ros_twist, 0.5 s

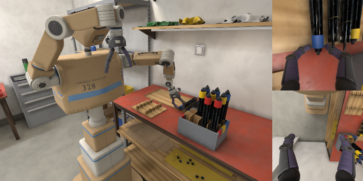R 282 33 1269, 0 0 -100, 0 100 0, 126, tips 0 -74 146, 0 74 147. L 309 587 833, 35 27 -90, 93 -1 36, 39, tips 0 29 146, 0 -27 146. Base. Camera 885 -394 1447, -69 61 -39, 67 74 -4

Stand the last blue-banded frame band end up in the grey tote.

right_twist: {linear: {x: 0.001, y: 0.000, z: 0.000}, angular: {x: 0.00, y: 0.00, z: 0.00}}
right_gripper: {position: 0.126}
right_thumb: {thumb_x: 0.000, thumb_y: 0.000, thumb_z: 0.000}
right_index: {index_x: 0.000, index_y: 0.000, index_z: 0.000}
left_twist: {linear: {x: 0.000, y: 0.001, z: -0.003}, angular: {x: 0.00, y: 0.00, z: 0.00}}
left_gripper: {position: 0.026}
left_thumb: {thumb_x: 0.000, thumb_y: -0.011, thumb_z: 0.000}
left_index: {index_x: 0.000, index_y: 0.007, index_z: 0.001}
cmd_vel: {linear: {x: 0.000, y: 0.000}, angular: {z: 0.000}}
